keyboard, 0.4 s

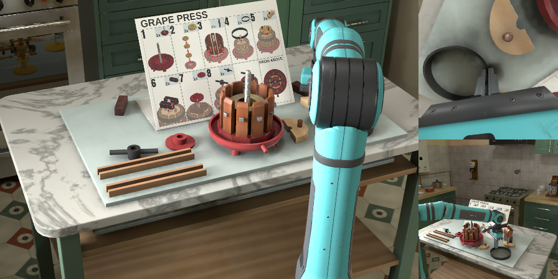R 293 879 1580, 0 100 0, -97 0 23, 3. Camera 914, 0 52 86, 100 -1 0

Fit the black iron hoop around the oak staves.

> a18 r58 s1 e2 x3
